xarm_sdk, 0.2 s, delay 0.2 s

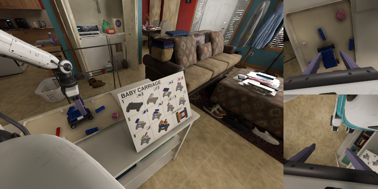R 242 -185 285, 0 0 -100, 0 100 0, 128. L 289 576 97, 0 0 -100, -42 -91 0, 77. Base. Head 35 38. Camera 141 49 530, 65 45 -62, 57 -82 0
right.set_servo_cartesian([242.1, -184.7, 285.1, 179.9, 0.0, 180.0])
right.set_gripper_position(850)
left.set_servo_cartesian([288.7, 575.6, 96.8, -179.8, 0.0, -24.8])
left.set_gripper_position(509)
base.move(0.0, 0.0, 0.0)
head.move(35.0, 38.0)

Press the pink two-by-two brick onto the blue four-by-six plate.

right.set_servo_cartesian([242.2, -184.7, 285.1, 179.9, 0.0, 180.0])
left.set_servo_cartesian([353.7, 500.9, 79.2, -179.9, -0.2, -44.7])
base.move(-0.2, 0.0, 0.0)
